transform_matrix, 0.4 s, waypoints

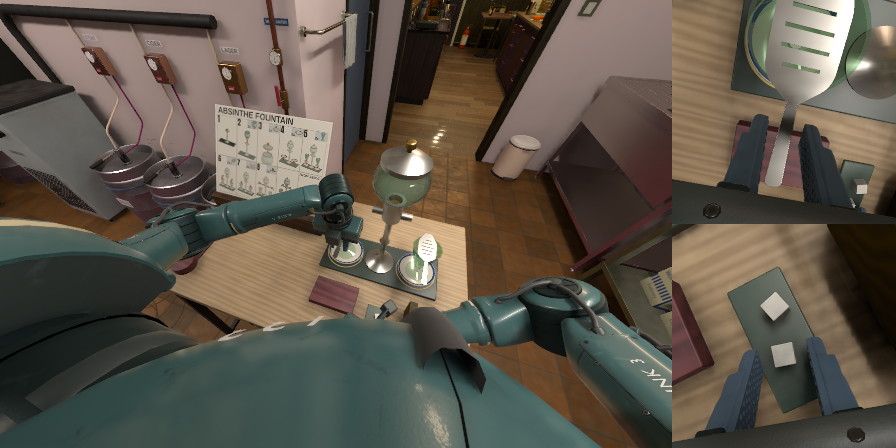R 299 6 25, 46 -11 -88, -23 -97 0, 36. L 443 144 145, 14 0 -99, 1 -100 0, 26. Base. Head 20 49. Camera 103 27 641, 62 23 -75, 35 -94 0
right matrix: 0.859 -0.228 0.458 0.299 -0.201 -0.974 -0.109 0.006 0.470 0.002 -0.882 0.025; gripper: 0.036
left matrix: 0.990 0.013 0.140 0.443 0.012 -1.000 0.003 0.144 0.140 -0.001 -0.990 0.145; gripper: 0.026
base: 0.000 0.000 0.000
head: 0.356 0.850

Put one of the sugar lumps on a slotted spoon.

right matrix: 0.860 -0.228 0.458 0.299 -0.201 -0.974 -0.107 0.005 0.470 0.000 -0.883 0.024; gripper: 0.014
left matrix: 0.990 0.012 0.137 0.443 0.012 -1.000 0.002 0.144 0.137 0.000 -0.991 0.145
